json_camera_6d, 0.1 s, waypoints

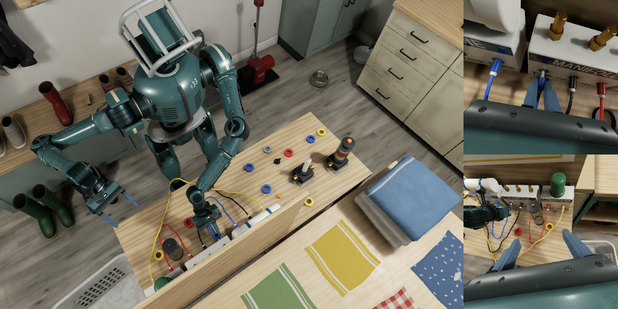R -378 209 1033, 53 71 47, -60 70 -40, 84. L -64 332 1207, 37 85 39, -83 49 -27, 13. Base. Camera 1264, -1 -50 -87
{"right": {"position": [-0.378, 0.209, 1.033], "rotation": [0.607, 0.071, -0.791, -0.596, 0.699, -0.395], "gripper": 0.084}, "left": {"position": [-0.064, 0.332, 1.207], "rotation": [0.413, 0.222, -0.883, -0.832, 0.486, -0.267], "gripper": 0.013}, "base": [0.000, 0.000, 0.000]}

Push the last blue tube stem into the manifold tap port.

{"right": {"position": [-0.378, 0.210, 1.032], "rotation": [0.604, 0.064, -0.795, -0.597, 0.697, -0.397], "gripper": 0.084}, "left": {"position": [-0.062, 0.336, 1.204], "rotation": [0.410, 0.223, -0.885, -0.835, 0.482, -0.265], "gripper": 0.000}, "base": [0.000, 0.000, 0.000]}
